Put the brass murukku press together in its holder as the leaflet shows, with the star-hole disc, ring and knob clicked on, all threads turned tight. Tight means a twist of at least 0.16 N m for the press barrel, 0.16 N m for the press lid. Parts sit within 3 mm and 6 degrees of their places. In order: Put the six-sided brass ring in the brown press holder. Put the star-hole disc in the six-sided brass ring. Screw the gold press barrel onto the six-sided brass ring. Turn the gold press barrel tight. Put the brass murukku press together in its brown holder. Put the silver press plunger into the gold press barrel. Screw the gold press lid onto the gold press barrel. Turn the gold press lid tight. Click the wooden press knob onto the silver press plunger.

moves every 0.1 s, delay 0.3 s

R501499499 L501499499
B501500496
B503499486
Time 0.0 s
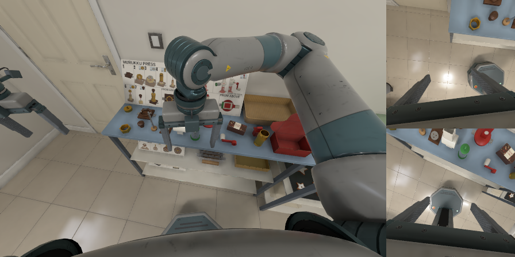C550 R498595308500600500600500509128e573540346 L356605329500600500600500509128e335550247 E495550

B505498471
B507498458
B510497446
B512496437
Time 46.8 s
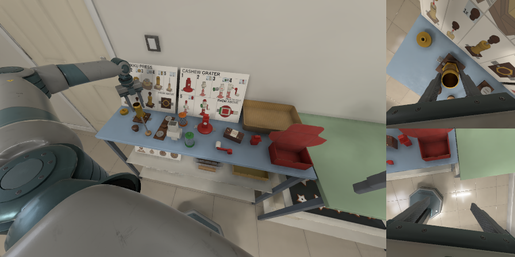C550 R624596267500600500588500452128e661553194 L411642409500600500574500567056e370557336 E529550

L500499499500431500500
L500499499500432500497
L500499499500449500500
L500499499501472500497
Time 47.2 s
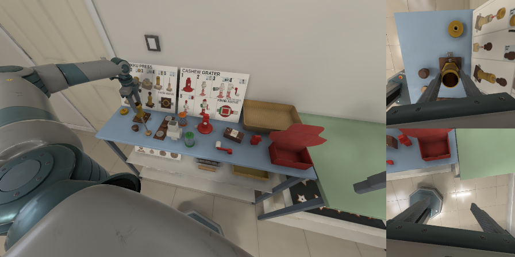C550 R624595267500600500588500452128e661553195 L411642408500600500499500600056e370556336 E529550

hold
L500499498500499500497
hold
L500498498500502500500
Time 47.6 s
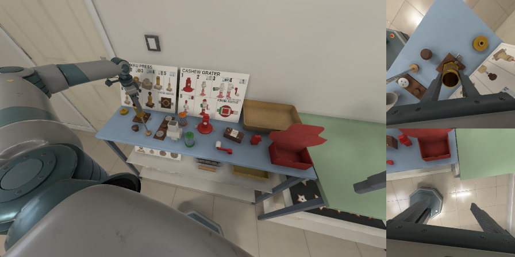C550 R624595267500600500588500452128e661553194 L411642409500600500439500579050e370557336 E529550

L500499498500519500496
L500499498500542500508
L500499498500560500500e501497503
L500499499500567500500
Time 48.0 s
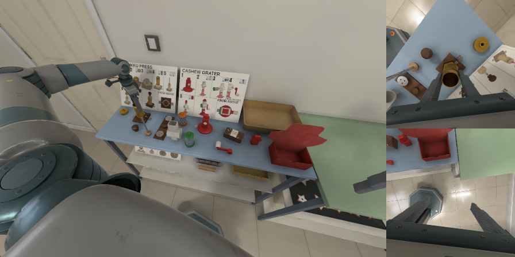C550 R624595267500600500588500452128e661553194 L411642408500600500438500579050e370557336 E529550

L500499499500569500500
L500499499500569500500
L500499499500569500500
L500499500500569500500
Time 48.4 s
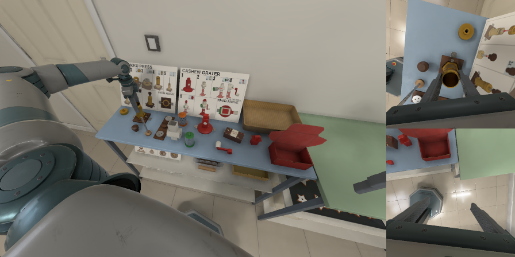C550 R624595267500600500588500452128e661553194 L411642408500600500494500600050e370556336 E529550

L500499500500569500500e502499503
L500498500500569500500
L500498500501569500500
L501498500501569500500
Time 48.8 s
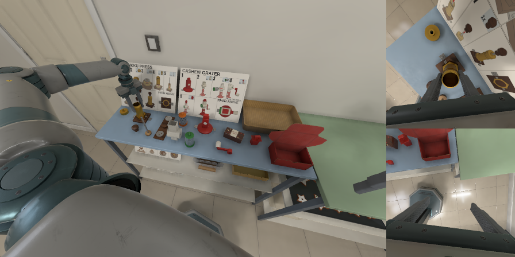C550 R624595267500600500588500452128e661553195 L411642408500600500571500570050e370557336 E529550

L501498500501569500500
L501498499501569500500
L501498499500569500500
L501498499500570500500e501497503
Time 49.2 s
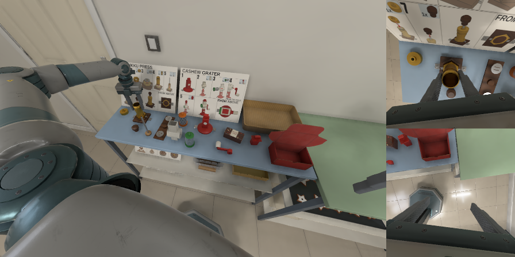C550 R624596267500600500588500452128e661553195 L411642408500600500600500494050e370557336 E529550

L501498499500570500500
L501498499500569500500
L501498499500569499500
L501498499500569499500
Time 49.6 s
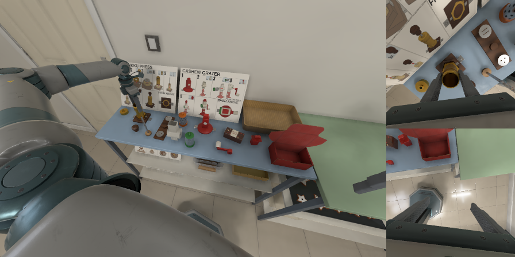C550 R624596267500600500588500452128e661553194 L411642408500600500561500421050e370557336 E529550

L501498499500569499500
L501498499500569500500e501498503
L501498499500569500500
L501498499500569500500
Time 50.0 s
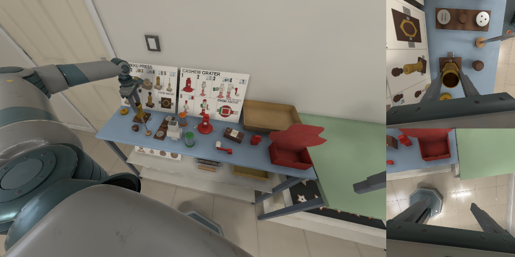C550 R624596267500600500588500452128e661553194 L411642408500600500481500402050e370557336 E529550

L501498499500569500500
L501498499500570500500
L501498499500570500500
L501498499500557500500e501498502
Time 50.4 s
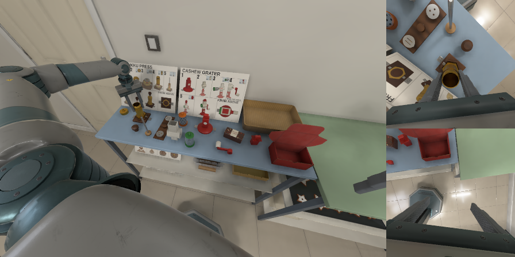C550 R624595267500600500588500452128e661553195 L411642408500600500414500449050e370556336 E529550

L501498499500534500500
hold
hold
hold
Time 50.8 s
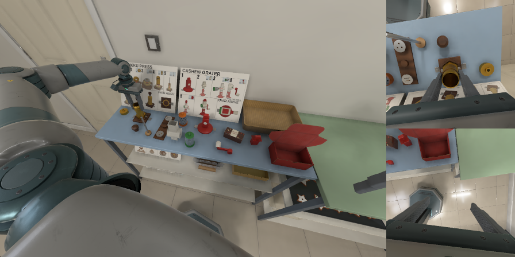C550 R624595267500600500588500452128e661553195 L411642408500600500404500528050e370557336 E529550

hold
L501498499501500499510
L501498499501500499506
L500499498500499500500
